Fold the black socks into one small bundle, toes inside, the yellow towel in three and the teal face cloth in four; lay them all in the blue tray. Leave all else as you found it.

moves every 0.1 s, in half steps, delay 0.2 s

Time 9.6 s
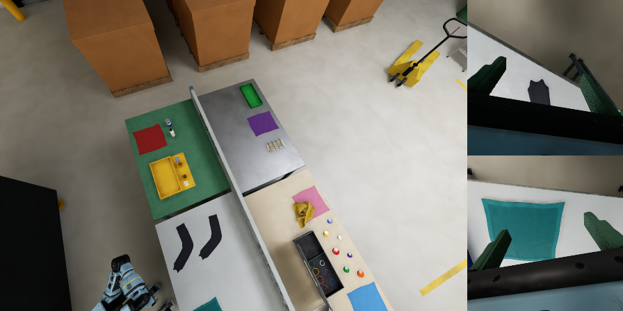C568 R429940079500600500433500574110e433892002 L371942147500600500432501573110e319906201

hold
B500501499
B502503498
B503506496
B505510493
B506513491
B508516489
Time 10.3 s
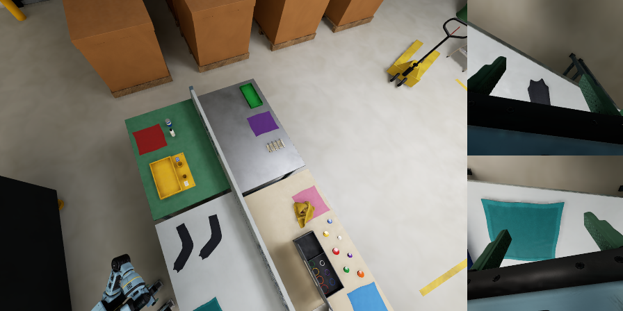C568 R429940079500600500433500574110e432892003 L371942148500600500432501574110e319906202

B510519486
B511522484
B512524483
B513527481
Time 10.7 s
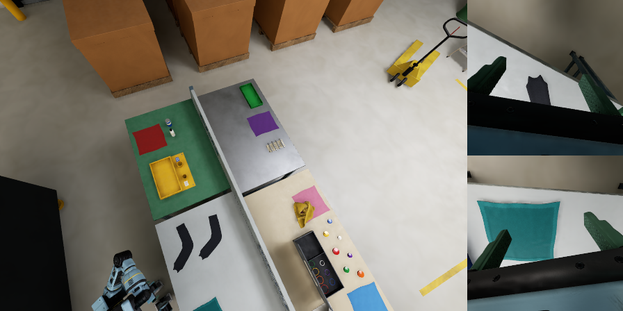C568 R427940083500600500436500577110e427892006 L371942154500600500435501576110e322906210

B515529479
B516531478
B517533477
B518534476
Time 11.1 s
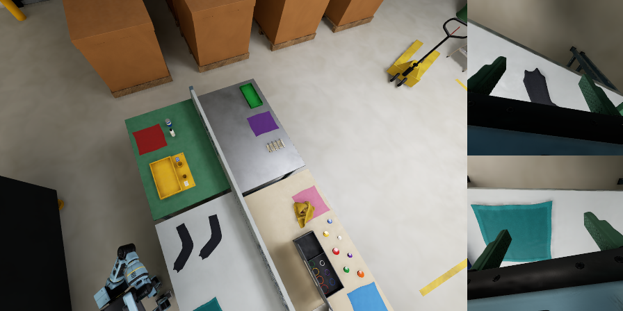C568 R424940089500600500440500580110e420892013 L373942163500600500439501580110e326906222

B518535475
B519537474
B519538473
B520538472
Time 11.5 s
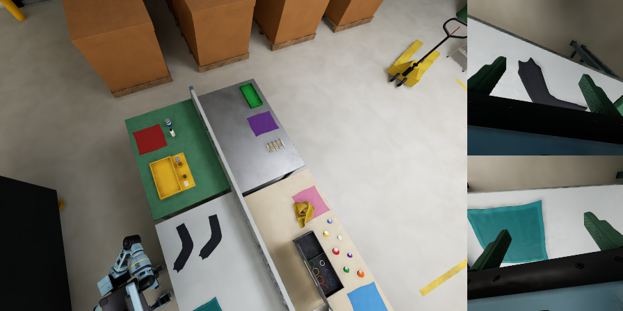C568 R421940098500600500446500584110e411892022 L375942175500600499445501584110e333906237

B520538472
B520538472
B520538473
B519538473
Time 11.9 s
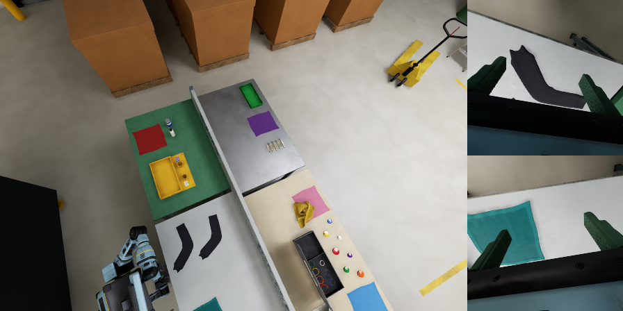C568 R418940108500600500454500589110e402892032 L379942189500600499453501588110e342906254

B519537474
B519536474
B518535475
B517534476
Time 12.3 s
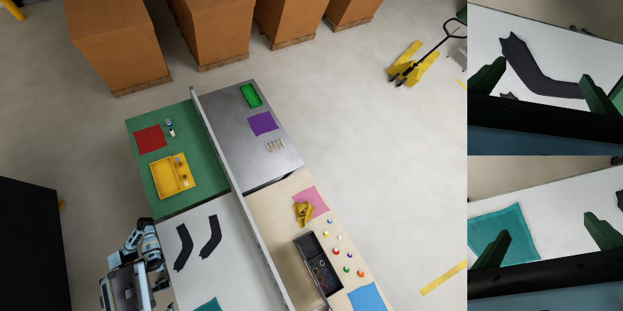C568 R416940118500600500461500592110e394892044 L384942202500600499460501592110e353906270

B516532478
B515529479
B514527480
B513525482
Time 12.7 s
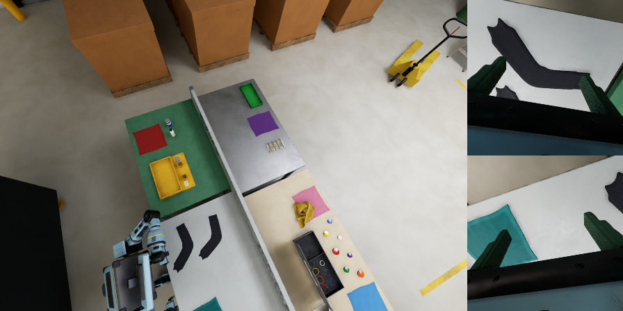C568 R415940127500600500468500595110e388892055 L389942213500600499467501594110e363906283

B511523484
B510520486
B508517488
B507514490
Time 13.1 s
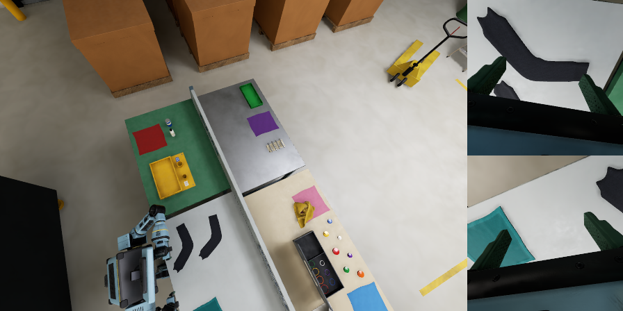C568 R415940133500600500473500596110e384892063 L394942221500600499472501596110e372906292

B505511492
B504507495
B502504497
hold
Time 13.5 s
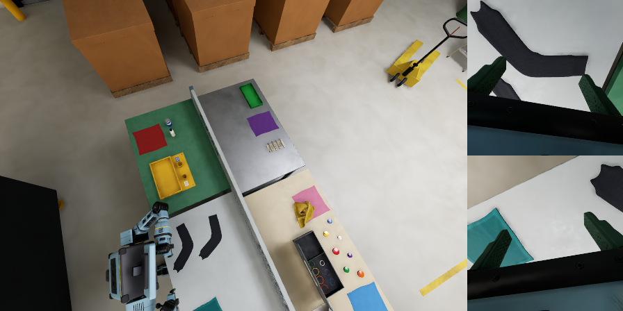C568 R415940137500600500476500597110e381892068 L396942225500600499475501597110e377906297

hold
hold
hold
hold
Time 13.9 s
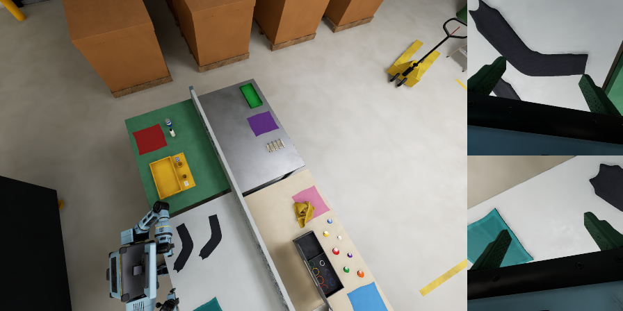C568 R415940138500600500477500597110e381892069 L397942226500600499476501597110e377906298

hold
R500500498502504500500
R501500496504508501500
R503500493507512503500
R505498491509518503500
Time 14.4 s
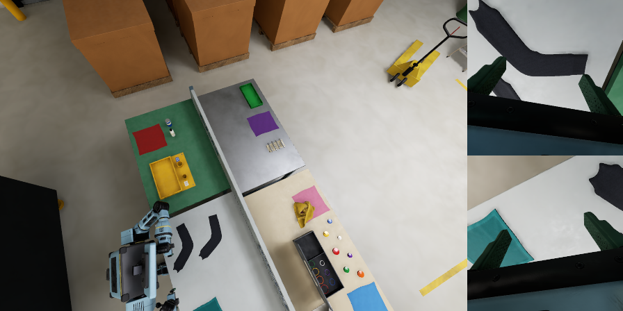C568 R415940137500600501479499598110e381893068 L397942226500600499476501597110e377906298

R506498489513524502500e485514482
R508498486515528503500e482518479
R508500486517532505500e483526474
R508502486520534509500e485532472
